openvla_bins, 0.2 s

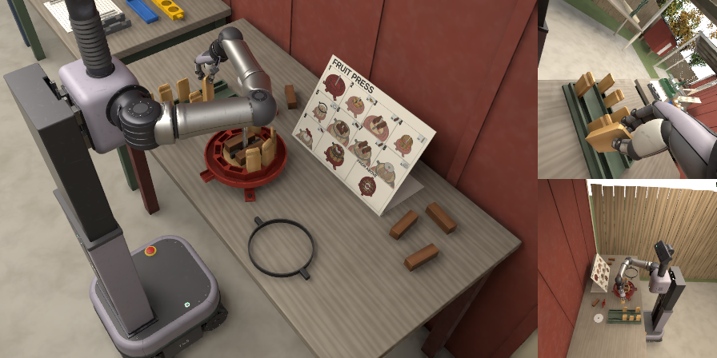R -195 -313 1629, 1 64 77, -85 -41 34, 11, tips 12 26 105, 20 49 106, 5 50 105, -8 36 47. Base. Camera 1245, 0 -64 -77

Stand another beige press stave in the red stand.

126 150 101 128 113 109 0 128 128 128 128 128 128 128 128 128 128 128 128 128 128 128
